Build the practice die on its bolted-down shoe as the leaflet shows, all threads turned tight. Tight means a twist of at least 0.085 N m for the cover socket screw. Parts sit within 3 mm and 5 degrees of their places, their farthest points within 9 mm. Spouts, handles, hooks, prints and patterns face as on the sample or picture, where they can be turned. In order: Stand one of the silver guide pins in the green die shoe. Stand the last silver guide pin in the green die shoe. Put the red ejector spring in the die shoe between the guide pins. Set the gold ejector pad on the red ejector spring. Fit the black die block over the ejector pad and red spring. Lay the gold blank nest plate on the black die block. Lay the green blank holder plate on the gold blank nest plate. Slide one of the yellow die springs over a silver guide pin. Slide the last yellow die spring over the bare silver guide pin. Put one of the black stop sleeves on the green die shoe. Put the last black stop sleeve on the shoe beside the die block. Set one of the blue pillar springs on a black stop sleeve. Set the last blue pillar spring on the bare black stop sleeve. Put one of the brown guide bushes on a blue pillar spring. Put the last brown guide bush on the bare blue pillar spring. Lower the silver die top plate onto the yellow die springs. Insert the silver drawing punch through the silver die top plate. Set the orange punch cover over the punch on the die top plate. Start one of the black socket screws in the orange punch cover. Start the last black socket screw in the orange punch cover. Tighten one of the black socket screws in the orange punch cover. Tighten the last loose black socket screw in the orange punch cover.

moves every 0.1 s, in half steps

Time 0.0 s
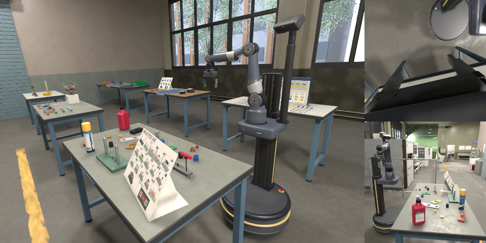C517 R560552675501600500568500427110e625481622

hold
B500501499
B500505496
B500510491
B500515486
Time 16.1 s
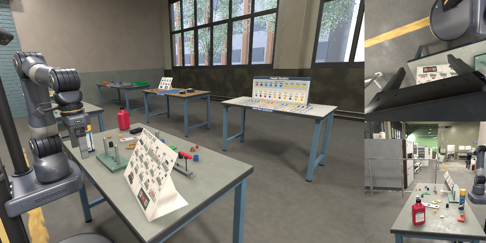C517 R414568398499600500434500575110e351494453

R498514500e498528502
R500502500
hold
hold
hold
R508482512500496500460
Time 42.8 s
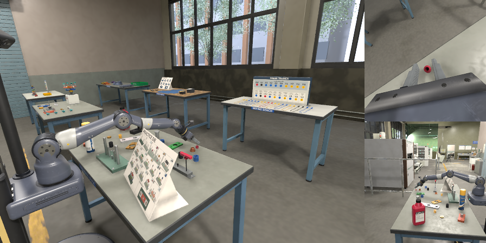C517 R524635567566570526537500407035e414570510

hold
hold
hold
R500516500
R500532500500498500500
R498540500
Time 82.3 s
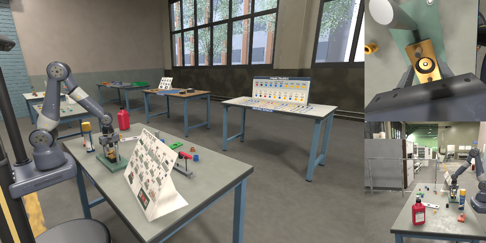C517 R386632527499600500425500433058e342503511

hold
hold
R500498500
R500498500498500500510
R500498500498500500508
hold
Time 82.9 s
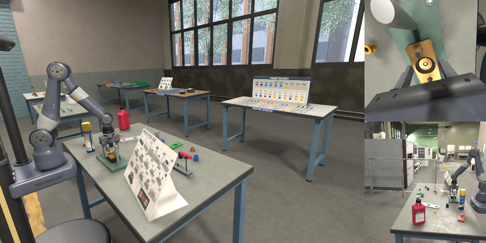C517 R386632527499600499426499433066e342503511

hold
R500496498
R500476498
R500452500
R508434504502504500500
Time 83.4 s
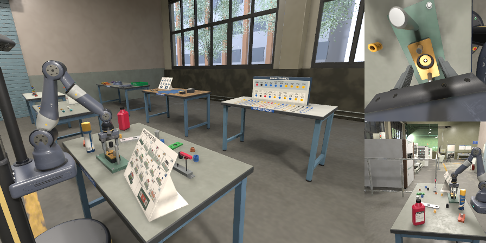C517 R386625527499600499425499434066e338501510

R522432508502512500500
R544462518500522500500
R564496528500532500508
R574516532502538500500
R576518532504538500500
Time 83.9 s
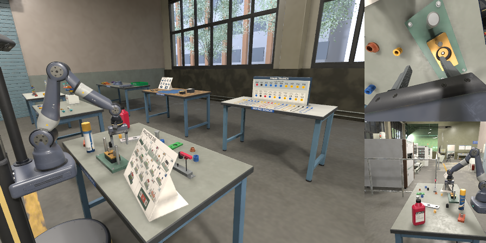C517 R401620533500600501410500456074e341503511

R574518530504538500500
R574516530502538498500
R574516532502538498500
R572516532502536500500
R574516530502536500500
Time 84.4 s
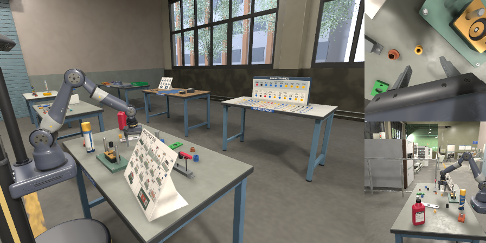C517 R422625541500600503401500490074e358512517

R574516530502538498500
R572516530504538498500
R572516532504538498500
R572516530502536500500
R572516530502536500500
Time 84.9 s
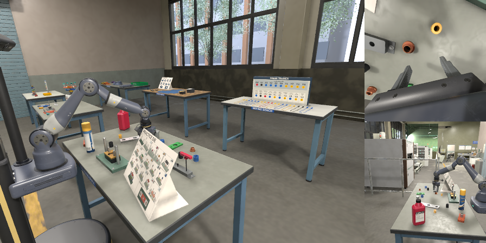C517 R442630550501600504403500525074e372525522

R574516530502538498500
R574516530502538498500
R574516530504538498500
R572516530504536498500
R564514528502534500500
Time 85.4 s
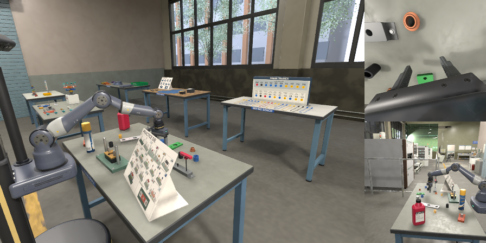C517 R463635558504600505418500557074e385544527

R556512524502530500500
R542506516502520498500
R530502510502514498500
R518502508
R508502504500504498500
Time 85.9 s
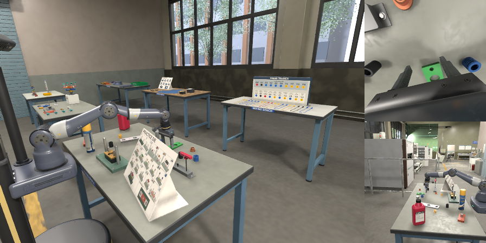C517 R472637562505600505428500569074e391560530

hold
hold
hold
R500476498
R500456498
R498454500
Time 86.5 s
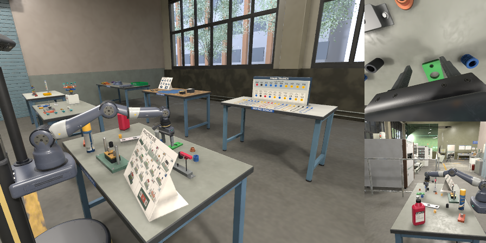C517 R472633562506600505428500570074e390559530

R498466500
R498476500
R498484498
hold
hold
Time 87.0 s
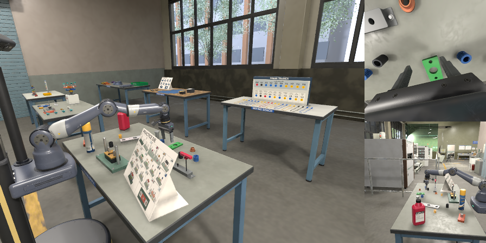C517 R472627562506600505428500570074e390557530

hold
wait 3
R496498500
hold
R498498500
hold
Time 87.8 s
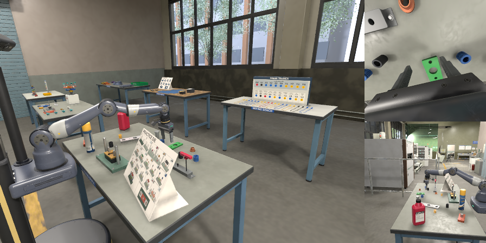C517 R472627562506600505428500570074e390557530

B500499500
B500491500
B500478500
B500463500
B500452500
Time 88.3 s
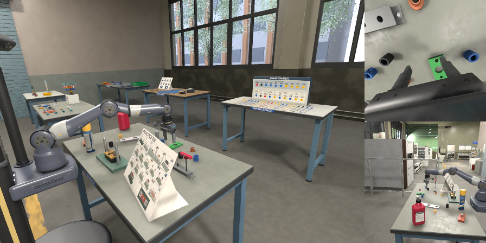C517 R478627556506600505428501570074e396557523

B500445500
B500444500
B500447500
B500455500
B500469500
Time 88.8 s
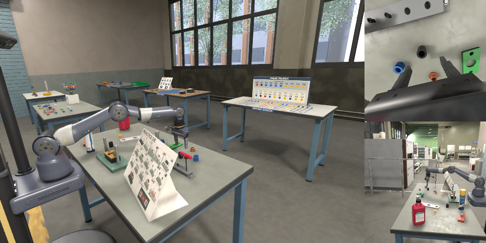C517 R497627534505600505428500570074e415557502

R496498502500500500500 B500484500
hold
hold
hold
hold
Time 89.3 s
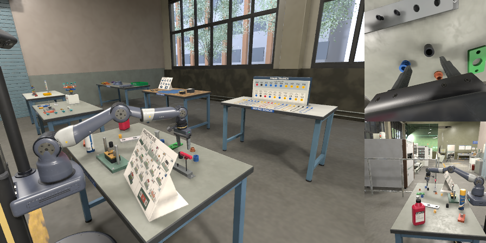C517 R500627531505600505428500569074e418557499

hold
hold
R498498502
R492502520502500498500
R484508542504500496500
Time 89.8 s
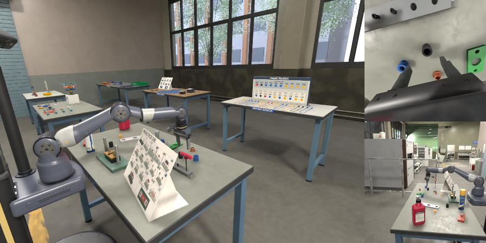C517 R499628534506600506428500570074e417557500

R474512568504498494500
R468516586506498494500
R466516594508498494500
R468516594508498494500
R466516594508498492500
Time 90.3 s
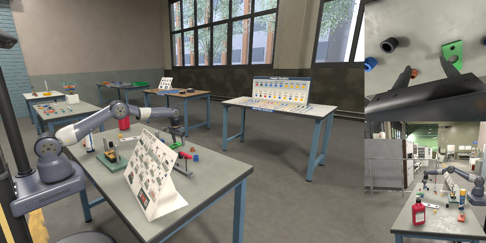C517 R491633558512599512427500568074e412556510

R468518590508498492500
R470514580506498494500
R476512568506498496500
R482506550
R488504530504500498500
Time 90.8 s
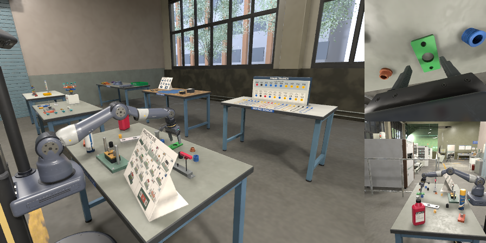C517 R485636577516597517426500567074e408560519

R492502516502500498500
R496500508
R498500504
hold
hold
hold
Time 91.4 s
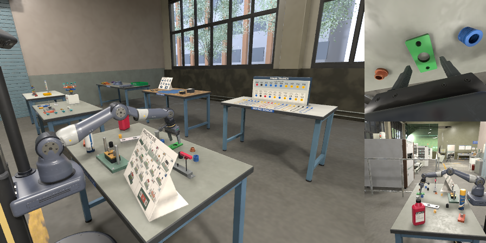C517 R484637579516597517426500567074e407560520

R500512498502498498500
R500526496
R500530496
R500526498
R498518498
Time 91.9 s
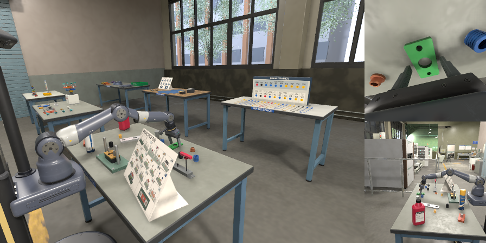C517 R484644579517597518425501567074e408562520

R498510498
hold
hold
R498498500500500500475
hold
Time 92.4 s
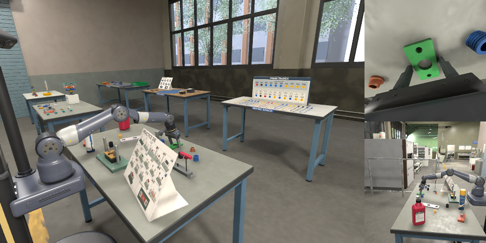C517 R484645579517597518425501567064e408563520

hold
R500498498
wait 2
R500494498
R500474498
R498446498
